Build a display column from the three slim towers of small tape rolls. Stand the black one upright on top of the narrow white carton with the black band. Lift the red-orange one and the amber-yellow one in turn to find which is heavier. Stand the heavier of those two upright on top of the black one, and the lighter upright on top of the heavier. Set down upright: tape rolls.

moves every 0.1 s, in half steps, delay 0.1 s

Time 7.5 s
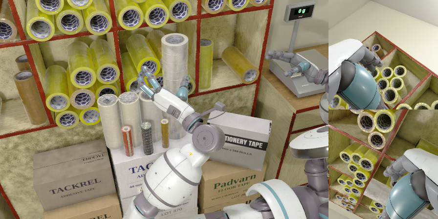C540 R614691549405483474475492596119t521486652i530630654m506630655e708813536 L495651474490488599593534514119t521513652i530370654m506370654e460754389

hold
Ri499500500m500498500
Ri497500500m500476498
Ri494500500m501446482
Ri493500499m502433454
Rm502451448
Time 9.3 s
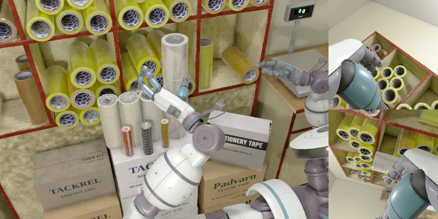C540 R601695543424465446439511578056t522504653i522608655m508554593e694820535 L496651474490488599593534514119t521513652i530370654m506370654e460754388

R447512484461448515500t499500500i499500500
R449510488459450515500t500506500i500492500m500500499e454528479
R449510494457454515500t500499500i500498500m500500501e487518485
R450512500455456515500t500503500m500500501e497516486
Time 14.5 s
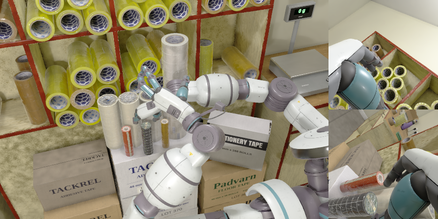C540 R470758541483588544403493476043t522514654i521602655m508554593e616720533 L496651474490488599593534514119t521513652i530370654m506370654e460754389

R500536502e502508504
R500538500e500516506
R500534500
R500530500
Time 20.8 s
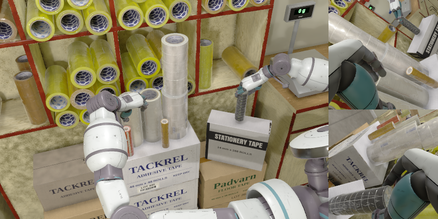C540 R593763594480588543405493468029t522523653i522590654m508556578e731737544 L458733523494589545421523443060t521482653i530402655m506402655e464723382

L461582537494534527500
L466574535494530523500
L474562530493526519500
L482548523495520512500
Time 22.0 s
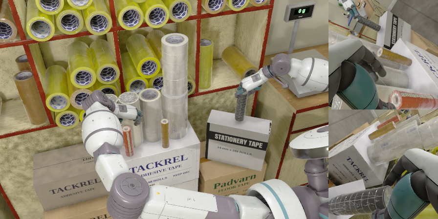C540 R593763594480588543405494468029t522523653i522590654m508556578e731737544 L448756533488590542404500472060t521482653i530402655m506402655e465713403

R498516500
R500518500
R500518498
R500514498
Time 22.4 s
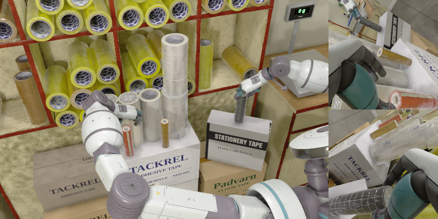C540 R593767594480588543405494468029t522523653i522590654m508556578e731739545 L448756533488590542404500472060t521482653i530402655m506402655e465713403

R500510500
R500508500
hold
R500504500t500513498i501487498
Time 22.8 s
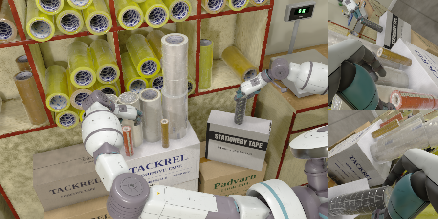C540 R593769594480588543405494468029t522523653i522590654m508556578e731740545 L448756533488590542404500472060t521482653i530402655m506402655e465713403

Rt500505499i500495499
Rt500499500i501500500
Ri500501500
R500502500t500499500
Ri500501500
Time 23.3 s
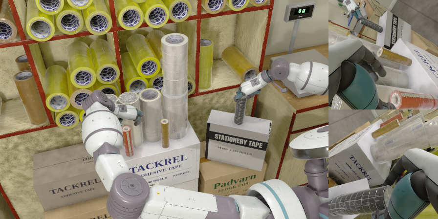C540 R593770594480588543405494468032t521522653i522592654m508556578e731741545 L448756533488590542404500472060t521482653i530402655m506402655e465713403

Rt500497500i500502500
Rt500493500i500506500m500499504
Rt500492500i499510500m500499507
Ri499508500m500500507
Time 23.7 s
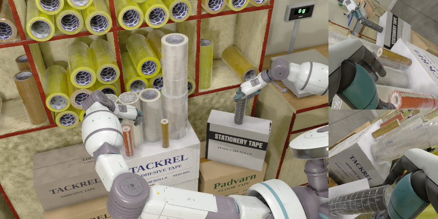C540 R593770594480588543405494468038t521518653i522596654m508555580e731741545 L448756533488590542404500472060t521482653i530402655m506402655e465713403

Ri500504500m500500508
Rm500500507
Rm500499506
hold
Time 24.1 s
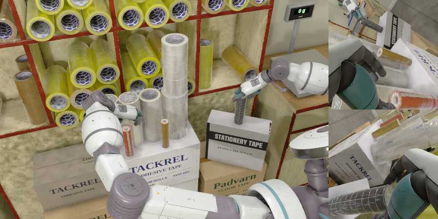C540 R593770594480588543405494468045t521513653i522602654m508555590e731741545 L448756533488590542404500472060t521482653i530402655m506402655e465713403

hold
R500482500m500500501e496486500 L495510508502504500500
R500464500e498476498 L489522517502508500500
R500448496 L486534523500510500500e495516535
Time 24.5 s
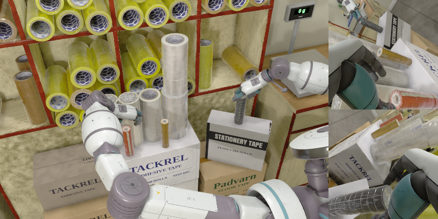C540 R593768594480588543405494468045t521513653i522602654m508554593e731740545 L447757534488590543404500474060t521482653i530402655m506402655e465713404

R501444490 L486534523500510500500
R506442479 L489540517
R510444469 L495534510500504500500
R512458467 L498532502
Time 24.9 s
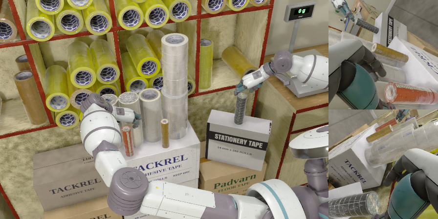C540 R593756591480588543405494468045t521513653i522602654m508554593e731735544 L445765538491590543402500479060t521482653i530402655m506402655e464716410

R508470475 L500532500
R503486488 L500534500
L500534502
L500530502
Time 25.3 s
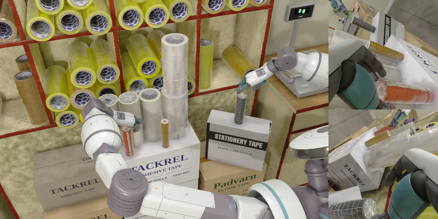C540 R595751586480588543405494468045t521513653i522602654m508554593e733732543 L445772538491590543402500480060t521482653i530402655m506402655e463718411

L500524500
L500514498
hold
L500500500
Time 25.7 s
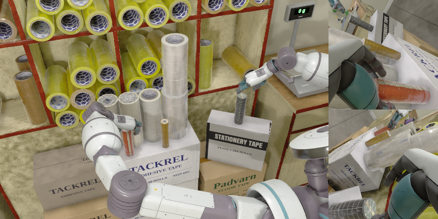C540 R595751586480588543405494468045t521513653i522602654m508554593e733732543 L445776538491590543402500480060t521482653i530402655m506402655e463720411

Lt500498500i500502500m500502500
Lt500495500i500505500m500505500
Lt500495500m500505500
Lt500495500i500505500m500505500
Lt500496500i500505500m500505500
Lt500496500i500505500m500505500
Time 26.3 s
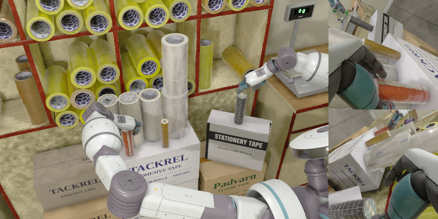C540 R595751586480588543405494468045t521513653i522602654m508554593e733732543 L445776538491590543402500480050t522478654i529407655m506407654e463720411

Lt500496500i500505500m500505500
Lt500495500i500505500m500505500
Lt500500499i500506500m499500500
Li500506500m500499500
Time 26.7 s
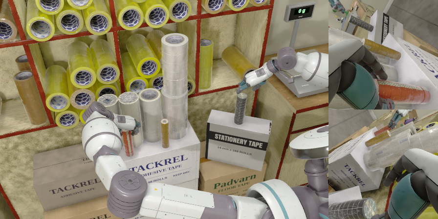C540 R595751586480588543405494468045t521513653i522602654m508554593e733732543 L445776538491590543402500480041t522474654i529413655m506412655e463720411

Lt500496499i500501499m500502499
Lt500491499i500502499m500504499
Lt500489499i500502499
L500492500t500493499
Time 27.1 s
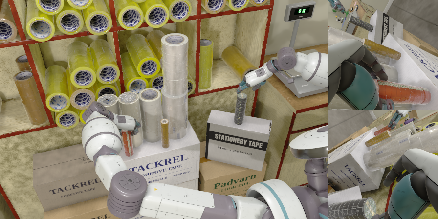C540 R595751586480588543405494468045t521513653i522602654m508554593e733732543 L445776538491590543402500480040t522474653i530415654m506413654e463720411

L500482500t500493499i500504499
L500464500
L500452500
L502444500t500492499
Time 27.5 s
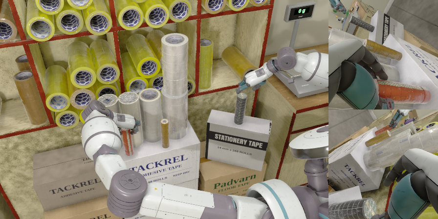C540 R595751587480588543405494468045t521513653i522602654m508554593e733732543 L445773538491590543402500480039t522473653i530415654m505412655e463719411

L502446498t500491499i500505499m501504499
L500458500t500490499i500506499e500498504
L500472500t500490498e498506502
Lm500505499
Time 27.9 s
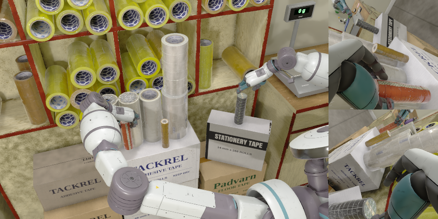C540 R595751586480588543405494468045t521513653i522602654m508554593e733732543 L445762538491590543402500480038t522473653i530415654m506412655e464716411

hold
L500498498
hold
hold
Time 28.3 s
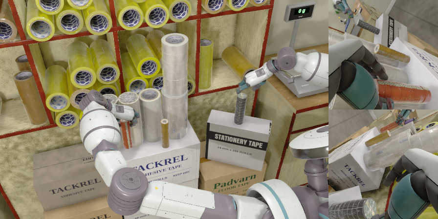C540 R595751586480588543405494468045t521513653i522602654m508554593e733732543 L445761538491590543402500480038t522472653i530415655m506413655e464717412

hold
hold
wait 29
L516506499
L536514497502502500500
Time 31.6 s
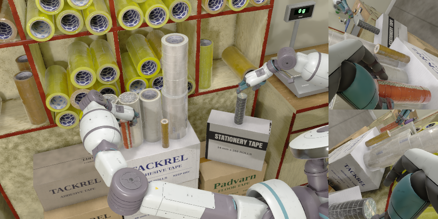C540 R595751586480588543405494468045t521513653i522602654m508554593e733732543 L445761538491590543402500480038t522473653i530415655m506413655e464717411

L558524502502504500500
L571528511500504500500
L574530523500506500500
L568528529
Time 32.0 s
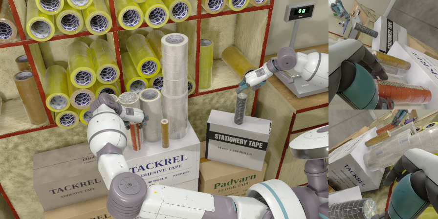C540 R595751586480588543405494468045t521513653i522602654m508554593e733732543 L457766540492590543402500482038t522473653i530415655m506413655e463719409

L550522524500504498500
L531514518t500491499m500505498
L515514509
L506518504
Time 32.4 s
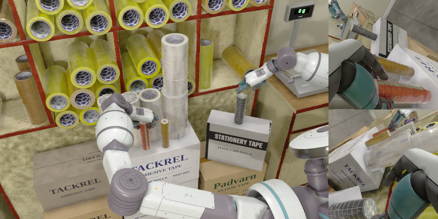C540 R595751587480588543405494468045t521513653i522602654m508554593e733732543 L466770545493590543401500484038t522473653i530415655m506413655e463718412

L500520500
L498516500
L498512498
L500510498
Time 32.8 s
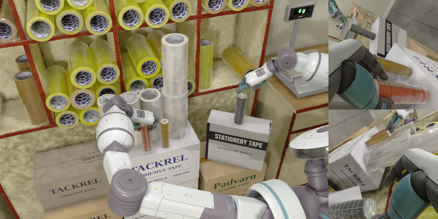C540 R595751587480588543405494468045t521513653i522602654m508554593e733732543 L467775545494590544401501484038t522473654i530415655m506413654e463719412

hold
L500504500t500492499i500503499m500504499
L500502500t500497500i500501500m500501500
Lt500501500i500499500m500499500
hold
Lt500501500i500499500m500499500
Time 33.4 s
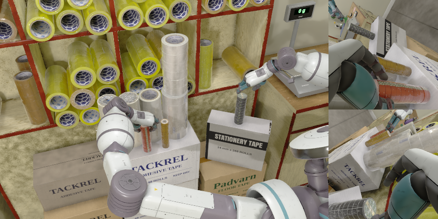C540 R595751586480588543405494468045t521513653i522602654m508554593e733732543 L467776545494590544401501484041t522474654i530414655m505412655e463720412

Lt500501500i500499500m500499500
Lt500503500i500497500m500497500
Lt500506500i500492500m500493500
Lt500508500i500489500m500491500
Lt500505500
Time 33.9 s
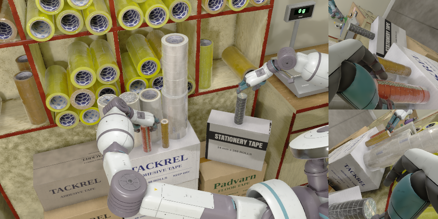C540 R595751586480588543405494468045t521513653i522602654m508554593e733732543 L467776545494590544401501484047t522477654i530411655m505408655e463720412

hold
hold
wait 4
L500494500
L500484500
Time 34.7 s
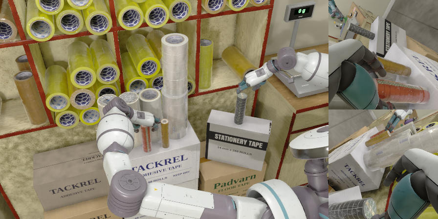C540 R595751586480588543405494468045t521513653i522602654m508554593e733732543 L467776545494590544401501484060t521482654i530402655m505402655e463720412

L500468500
L504456500
L514444499500502500500
L530440498498506500500t500498500i500502500m500502500
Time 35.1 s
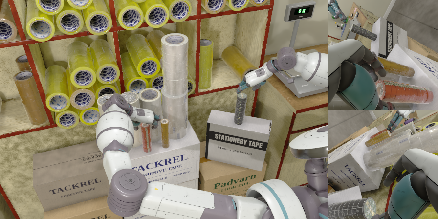C540 R595751586480588543405494468045t521513653i522602654m508554593e733732543 L467770545494590544401501484060t521482654i530402655m505402655e463718412

L552450500494516500500m500503500e514462521
L570466503490524501500
L577482508490526501500
L573488511492522501500
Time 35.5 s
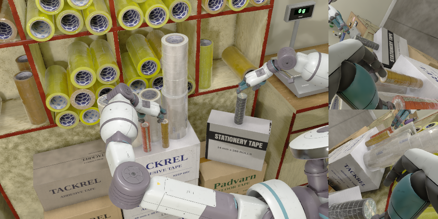C540 R595751586480588543405494468045t521513653i522602654m508554593e733732543 L476760544497591541400500494056t522480654i530404655m505404655e465712415

L555496508494516500500
L538498505
L520500502
hold
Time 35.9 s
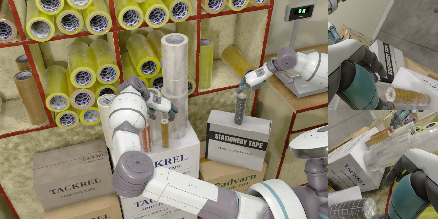C540 R595751587480588543405494468045t521513653i522602654m508554593e733732543 L489759546501593537400499506056t522480654i530404655m505404655e468708421

hold
hold
hold
L500500498
